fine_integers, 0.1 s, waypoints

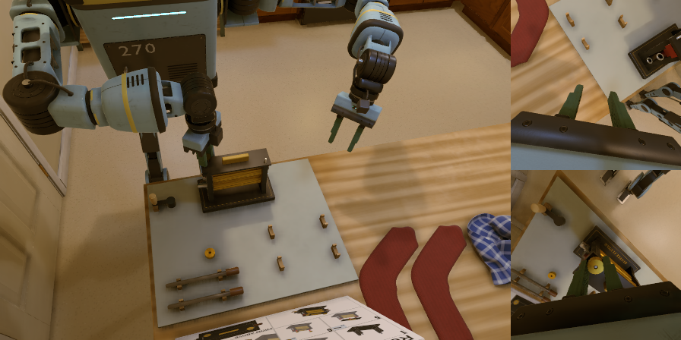R 404 77 166, 0 1 -100, -83 56 1, 24. L 437 435 179, 30 -30 -91, -71 -71 1, 44. Base. Camera 971 38 872, -57 17 -80, 24 97 4
40359,7701,16617,-14689,27765,109,2417,43706,43534,17946,26934,-11095,5913,4394,0,0,0

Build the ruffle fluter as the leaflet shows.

40319,7720,16680,-8195,30307,105,15,43644,43499,17928,26978,-11055,5888,4394,27,-67,3
